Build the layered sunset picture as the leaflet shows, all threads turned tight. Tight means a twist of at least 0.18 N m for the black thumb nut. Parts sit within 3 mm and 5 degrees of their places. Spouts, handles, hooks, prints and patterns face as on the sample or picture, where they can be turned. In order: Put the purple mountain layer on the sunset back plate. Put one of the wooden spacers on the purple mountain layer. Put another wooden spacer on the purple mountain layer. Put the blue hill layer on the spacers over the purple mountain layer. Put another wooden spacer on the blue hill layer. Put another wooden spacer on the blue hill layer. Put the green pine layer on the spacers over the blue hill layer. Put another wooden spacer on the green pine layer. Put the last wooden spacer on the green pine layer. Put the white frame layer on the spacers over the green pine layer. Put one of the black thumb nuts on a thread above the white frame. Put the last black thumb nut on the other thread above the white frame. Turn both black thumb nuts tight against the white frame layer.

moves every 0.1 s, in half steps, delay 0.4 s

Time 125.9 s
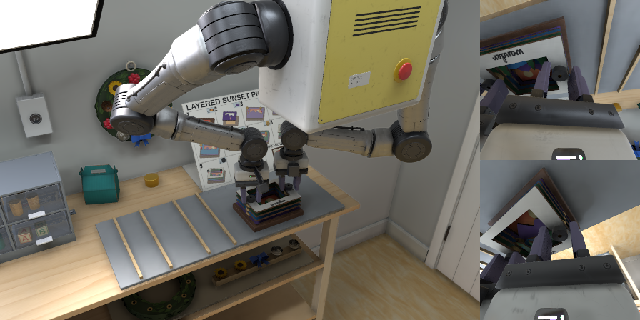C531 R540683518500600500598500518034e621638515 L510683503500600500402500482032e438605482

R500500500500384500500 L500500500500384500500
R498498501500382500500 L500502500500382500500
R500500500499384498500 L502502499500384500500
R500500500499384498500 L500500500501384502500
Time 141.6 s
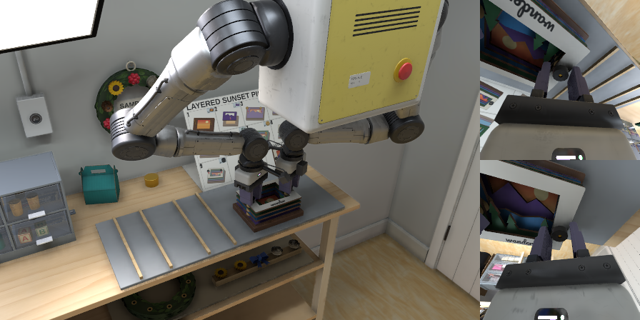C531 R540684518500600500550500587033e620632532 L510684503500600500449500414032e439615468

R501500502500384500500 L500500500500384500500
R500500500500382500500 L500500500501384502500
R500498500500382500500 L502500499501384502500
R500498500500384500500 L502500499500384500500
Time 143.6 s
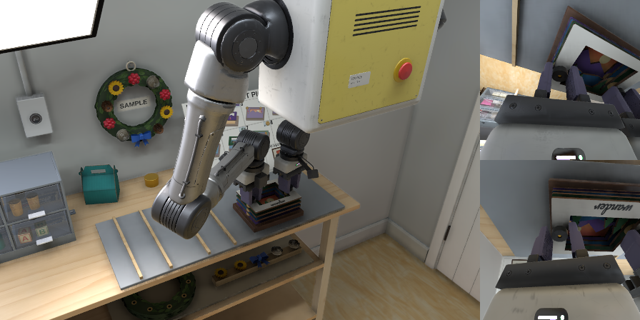C531 R540684518500600500420500440026e596606568 L510684503499600500580500560025e469638432

R499500498500618500500 L500500500499616498500e450464556
R498500501500618500500 L500500500499616498500
R498500501500616500500 L500500500499616498500
R499500498500616500500e525532446 L502500499499616498500
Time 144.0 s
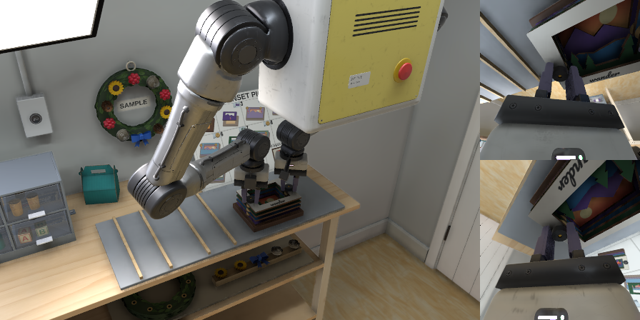C531 R540684518500600500402500522024e607615560 L510684503500600500598500478024e455632443

R499500498500616500500 L502500499498616501500
R497500499500616500500 L502500499498618501500
R499500498498616501500 L500500500497618499500
R497500499498616501500 L500500500497616499500
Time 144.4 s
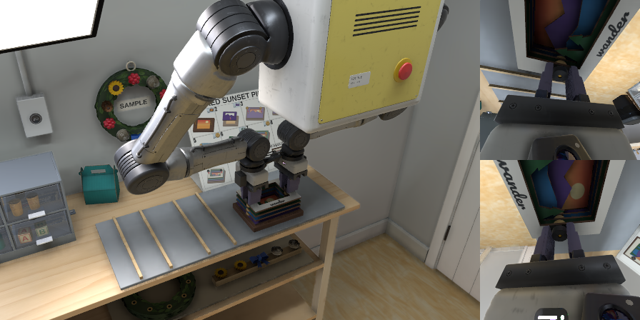C531 R540684518500600500455500589024e615624548 L510684503500600500545501411024e445624455

R497500499498616501500 L500500500498616501500e488454566
R499500498498616501500e507526425 L500500500498616501500
R499500498498616501500 L500500500500616500500
R499500498498608501500 L500500500500608500500
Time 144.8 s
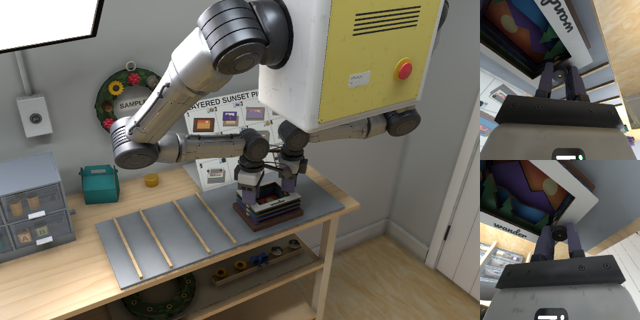C531 R540684518500600500540500592024e620631534 L510684503500600500459500409024e440616467

R500500500498568501500 L500500500500568500500
R500500500500524500500
hold
L500500500500500500500
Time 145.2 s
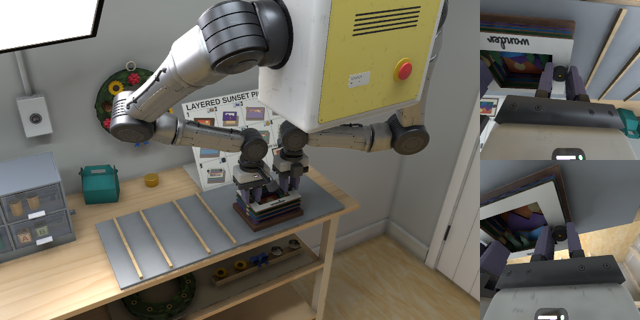C531 R540684518500600500596500528024e622637517 L510684503500600500404500473024e438606481

hold
R500500500500500500510 L500500500500500500510
R500500500500498500509 L500500500500498500508
R500500500500496500500 L500500500500496500500
R500500500500492500500 L500500500500492500500
R500500500500484500500 L500500500500484500500
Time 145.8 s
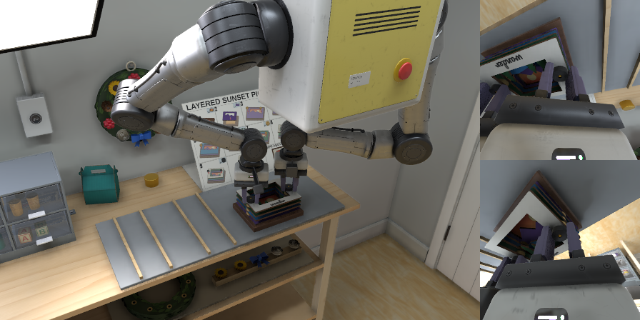C531 R540684518500600500600500498024e621638510 L510684503500600500400500503024e438602486

R500500500501446502500e503488548 L500500500501446502500
R500500500501406502500 L500500500501406502500
R501500502500386500500 L502500499500386500500
R499500498500384500500 L500500500500384500500
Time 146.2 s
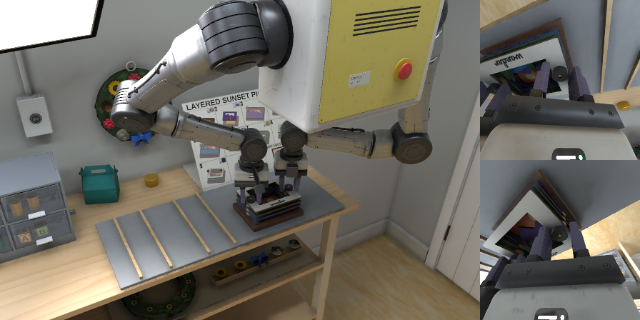C531 R540684518500600500600500502033e621638511 L510684503500600500400500498033e438603485

R500500500500384500500 L500502500500384500500
R500500500500384500500e481468577 L500502500500384500500
R500500500500384500500 L500500500500384500500
R500498500499384498500 L498500501501384502500
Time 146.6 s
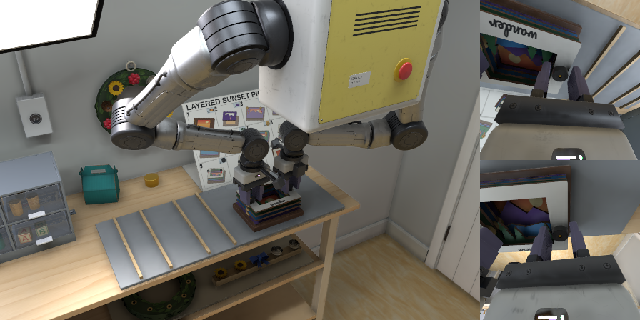C531 R540684518500600500575500566033e621635524 L511684503500600500425500434032e438610476

R500498500499384498500 L500500500501384502500
R498500501500384500500 L502500499500384500500
R501500502500384500500 L502500499502384499500e533534450
R500500500500384500500 L500500500501384502500
